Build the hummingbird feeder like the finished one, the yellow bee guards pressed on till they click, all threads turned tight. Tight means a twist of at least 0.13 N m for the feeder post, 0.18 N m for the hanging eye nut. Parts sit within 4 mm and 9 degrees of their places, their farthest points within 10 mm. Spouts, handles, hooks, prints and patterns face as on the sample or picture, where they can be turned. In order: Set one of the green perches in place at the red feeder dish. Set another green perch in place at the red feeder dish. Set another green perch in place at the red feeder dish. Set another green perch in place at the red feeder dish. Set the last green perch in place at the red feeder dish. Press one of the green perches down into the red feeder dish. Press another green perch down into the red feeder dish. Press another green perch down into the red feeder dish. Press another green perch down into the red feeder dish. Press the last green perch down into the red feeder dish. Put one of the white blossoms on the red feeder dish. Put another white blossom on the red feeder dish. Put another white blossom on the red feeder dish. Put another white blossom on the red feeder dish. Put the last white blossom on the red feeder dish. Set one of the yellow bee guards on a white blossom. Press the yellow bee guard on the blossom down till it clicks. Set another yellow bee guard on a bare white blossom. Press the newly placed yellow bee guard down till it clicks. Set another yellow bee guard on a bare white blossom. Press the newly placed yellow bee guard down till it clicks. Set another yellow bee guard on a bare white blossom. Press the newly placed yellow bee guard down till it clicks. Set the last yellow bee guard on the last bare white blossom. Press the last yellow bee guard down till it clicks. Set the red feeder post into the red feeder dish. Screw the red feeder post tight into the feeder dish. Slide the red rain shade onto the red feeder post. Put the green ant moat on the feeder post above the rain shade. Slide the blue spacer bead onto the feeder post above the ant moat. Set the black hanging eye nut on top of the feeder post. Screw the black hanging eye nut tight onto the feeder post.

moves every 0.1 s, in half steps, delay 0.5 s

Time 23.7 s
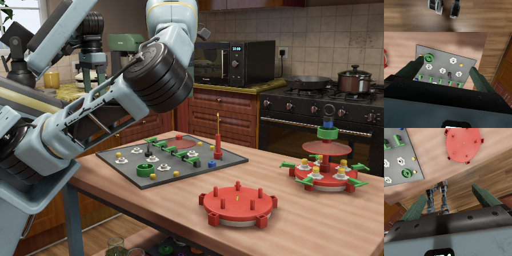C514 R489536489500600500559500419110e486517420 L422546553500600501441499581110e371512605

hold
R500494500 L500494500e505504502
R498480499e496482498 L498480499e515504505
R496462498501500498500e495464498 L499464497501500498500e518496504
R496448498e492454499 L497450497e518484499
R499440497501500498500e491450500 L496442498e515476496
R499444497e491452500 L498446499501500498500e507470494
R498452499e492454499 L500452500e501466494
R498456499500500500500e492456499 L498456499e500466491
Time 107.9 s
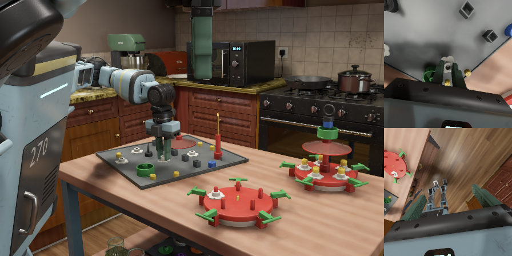C514 R505512386499600500504500400110e460492334 L475602556499600501585501448019e409532595

L547490407498504499500
L547490407
L548488405500502500500
L547490407e582490427
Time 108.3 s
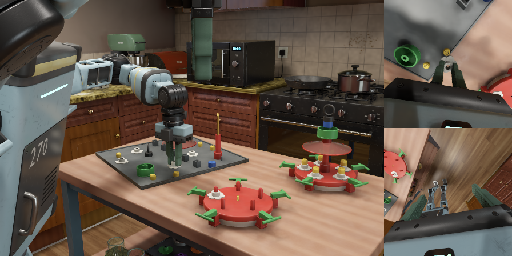C514 R505512386499600500504500400110e460493334 L486600535499600502585502447019e432530590

L549490408500502500500
L547490407
L547494407501502498500
L547500409
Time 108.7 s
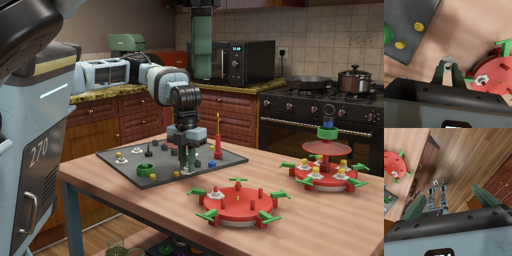C514 R505512386499600500504500400110e460492334 L496597515499600501584501445019e452529579

L546502411498502499500e547500414
L543502416498502499500
L535500437
L520504461500502500500
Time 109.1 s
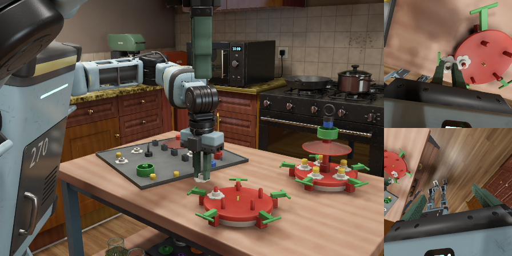C514 R505512386499600500504500400110e460493334 L507595495499600502583502444019e469527562

L510500483
hold
L500500500
hold
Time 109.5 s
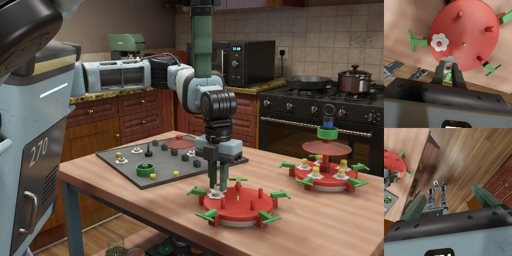C514 R505511386500600500504500400110e459492334 L517595477499600501582502443019e479528544

L500502500
L500506500501500498500
L501512498
L501514498
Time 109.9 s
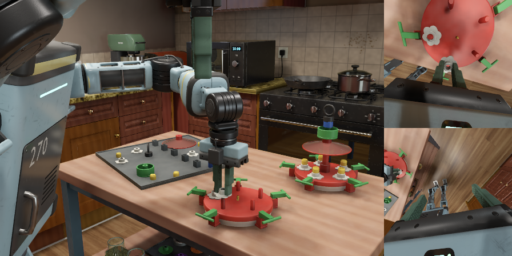C514 R505512386499600500504500400110e459492334 L519596473499600502582502443019e482529538

L502512501
L502514501
L500516500
L500520500
L500522500
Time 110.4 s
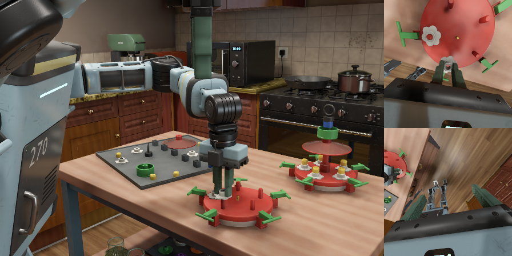C514 R505512386499600500504500400110e459492334 L519597473500600502582501443019e482529538

L500520500
L500514500
L500510500
L500506500
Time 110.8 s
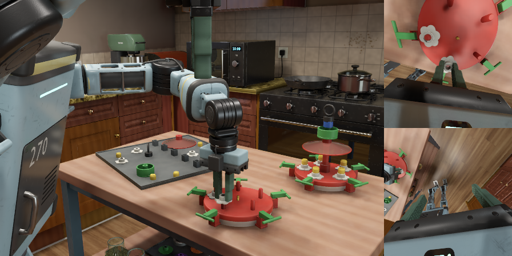C514 R505512386499600500504500400110e459492334 L519600473500600502582501443019e482531537

L500504500
hold
hold
L499500502500500500511
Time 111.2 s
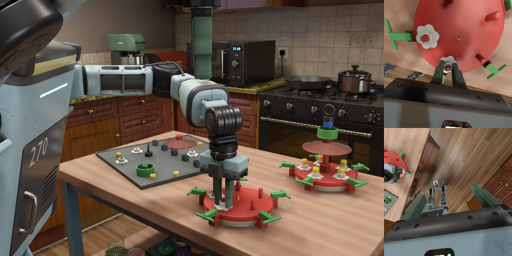C514 R505512386499600500504500400110e459492334 L519604473500600502582501443019e482533537

hold
L500500500
hold
L500492500
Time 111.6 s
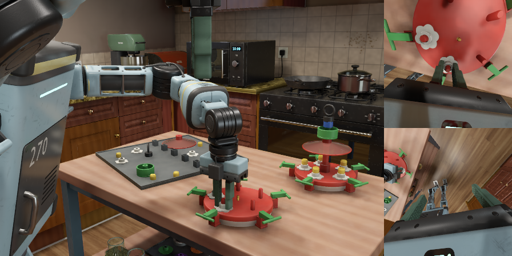C514 R505512386500600500504500400110e459492334 L519605473500600502582501443020e482534537

L499480502
L499466513e496476514
L494458533500498500500e490470533
L489462559e480474555
L485478583e467486575
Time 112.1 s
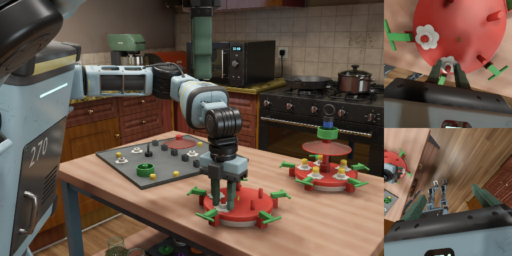C514 R505512386499600500504500400110e459492334 L519605473500600502582501443031e482534537

L484492600500498500500e457494584
L484500606e450498583
L483506608499498502500e447500580
L482506606499498502500
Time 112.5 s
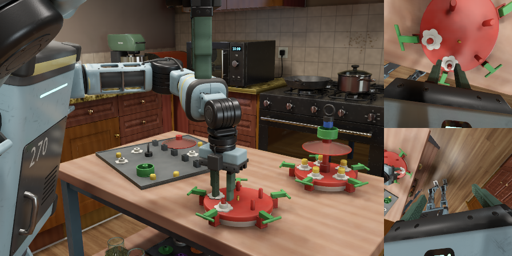C514 R505512386499600500504500400110e459492334 L518599476500600502582501443031e481530541

L482508606500498500505
L484506606500498500500
L482508606
L482508606502498501500e436500551
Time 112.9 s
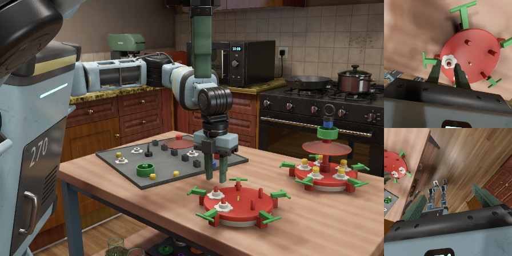C514 R505512386500600500504500400110e459492334 L515596496500600502583501444031e472528558

L484508606502496501500e436498546
L484508606e436500542
L482510606500498500500
L484506606500498500500
